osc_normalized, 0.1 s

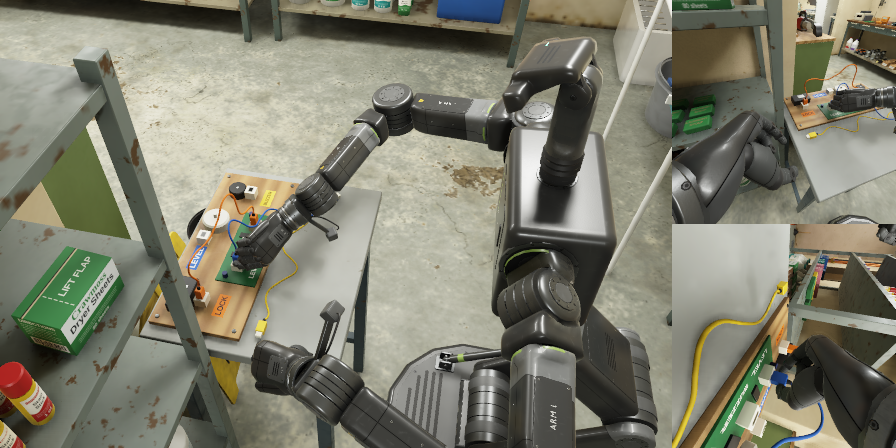R 610 57 912, 82 0 -57, 0 100 0, 7, tips 9 32 123, 15 61 126, 7 45 63, -10 43 56, -22 41 51. L 416 330 1036, -1 -57 -82, -100 1 0, 23, tips 15 -20 125, 15 -74 126, 7 -43 74, -10 -40 66, -21 -39 60. Base. Camera 219 808 1910, 15 -66 -74, -98 -22 -1

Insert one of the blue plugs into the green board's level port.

[-0.033, 0.001, 0.028, 0.000, 0.000, 0.000, 0.76, 0.006, -0.028, 0.001, 0.001, 0.025, 0.000, 0.000, 0.000, 0.010, 0.000, 0.000, 0.000, -0.002, -0.006, 0.007, 0.000, 0.000, 0.000, 0.000, 0.000, 0.000, 0.51, 0.000, 0.000, 0.000, 0.000, 0.000, 0.000, 0.000, 0.000, 0.000, 0.000, 0.000, 0.000, 0.000, 0.000, 0.000, 0.000, 0.000, 0.000]
